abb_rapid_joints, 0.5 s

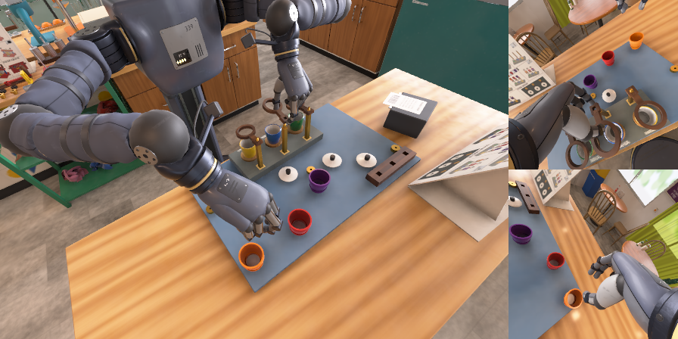R joints 91 39 -82 76 83 -62 8, 680 -181 196, 0 0 -100, 86 50 0, 35, tips 15 22 124, 24 72 125, 6 72 125, -10 40 66, -21 39 60. L joints 85 41 -75 120 69 -86 76, 474 80 179, -19 -15 -97, -98 9 18, 28, tips 15 -17 124, 16 -76 125, 7 -45 63, -11 -43 56, -22 -42 51. Torso joints 698. Base. Camera 860 -269 589, -54 32 -78, 61 78 -10
T_ROB_R: MoveAbsJ [90.7,38.5,-81.5,75.8,83.4,-61.9,7.7], vmax, fine, tool0;
T_ROB_R: g_MoveTo 34.8;
T_ROB_R: Set_thumb [15.2,21.9,124.3];
T_ROB_R: Set_index [23.8,71.7,125.4];
T_ROB_R: Set_middle [6.3,71.8,125.5];
T_ROB_R: Set_ring [-9.6,40.2,66.1];
T_ROB_R: Set_little [-21.2,39.2,59.6];
T_ROB_L: MoveAbsJ [84.8,41.1,-74.9,119.9,69.3,-85.9,75.6], vmax, fine, tool0;
T_ROB_L: g_MoveTo 28.3;
T_ROB_L: Set_thumb [15.4,-17.0,124.5];
T_ROB_L: Set_index [15.5,-75.7,125.4];
T_ROB_L: Set_middle [6.6,-44.9,62.9];
T_ROB_L: Set_ring [-10.5,-42.8,55.9];
T_ROB_L: Set_little [-22.0,-41.8,51.0];
Set_torso [698.0];
Set_base [0.0,0.0,0.0];

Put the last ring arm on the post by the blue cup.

T_ROB_R: g_MoveTo 35.0;
T_ROB_R: Set_thumb [15.5,22.2,124.6];
T_ROB_R: Set_index [23.8,71.5,125.9];
T_ROB_R: Set_middle [6.2,71.5,125.6];
T_ROB_R: Set_ring [-9.7,40.3,65.4];
T_ROB_R: Set_little [-21.0,39.2,59.8];
T_ROB_L: MoveAbsJ [83.5,41.5,-75.5,119.9,67.9,-84.8,75.4], vmax, fine, tool0;
T_ROB_L: g_MoveTo 13.5;
T_ROB_L: Set_thumb [16.7,-32.2,121.6];
T_ROB_L: Set_index [17.0,-60.0,122.5];
T_ROB_L: Set_middle [6.6,-44.4,63.6];
T_ROB_L: Set_ring [-10.8,-43.1,55.5];
T_ROB_L: Set_little [-21.4,-41.3,51.4];
Set_base [0.2,0.0,0.0];
